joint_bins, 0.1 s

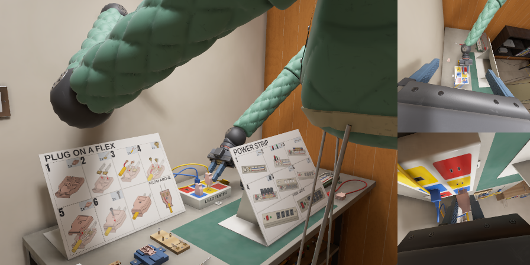R joints 61 71 -111 95 161 -33 -118, 583 -428 90, 16 77 -61, -97 23 4, 28. L joints 59 -2 -50 80 90 -86 131, 730 -334 528, -39 -68 -62, -88 48 2, 110. Torso joints 944. Base. Camera 74 627 517, 46 -86 -21, -88 -47 0

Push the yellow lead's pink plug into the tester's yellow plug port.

127 128 129 128 128 128 128 2 128 128 128 128 128 128 128 255 128 128 128 128
